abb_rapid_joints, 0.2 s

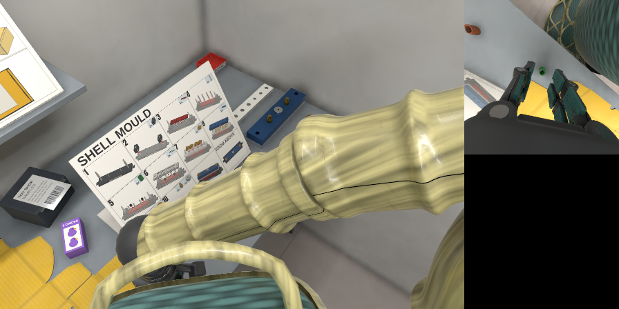R joints 160 -1 71 134 -29 -42 8, 265 169 69, 0 0 -100, -99 11 0, 36. Torso joints 405. Camera 83 -3 778, 62 13 -78, 20 -98 0
MoveAbsJ [160.0,-1.1,71.1,134.0,-28.6,-41.6,8.3], vmax, fine, tool0;
g_MoveTo 36.3;
Set_torso [404.6];

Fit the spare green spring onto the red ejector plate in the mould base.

MoveAbsJ [157.9,-1.9,71.4,134.6,-32.2,-40.5,11.8], vmax, fine, tool0;
